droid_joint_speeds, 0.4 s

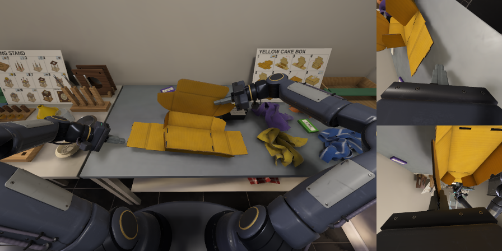R joints 42 32 50 87 22 62 -104, 515 -124 195, 12 89 -43, -98 4 -20, 2. L joints 25 12 -11 109 32 63 -16, 398 296 68, 26 -64 -72, -51 54 -67, 0. Torso joints 382. Base. Head 0 50. Camera 49 0 591, 64 0 -77, 0 -100 0

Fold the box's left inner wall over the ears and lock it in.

[-0.05, -0.02, -0.02, 0.00, -0.04, -0.01, 0.04, 1.00, -0.17, -0.24, 0.06, 0.23, 0.04, -0.14, 0.40, 0.82, 0.000, 0.000, 0.000, 0.000, 0.00, 0.00]
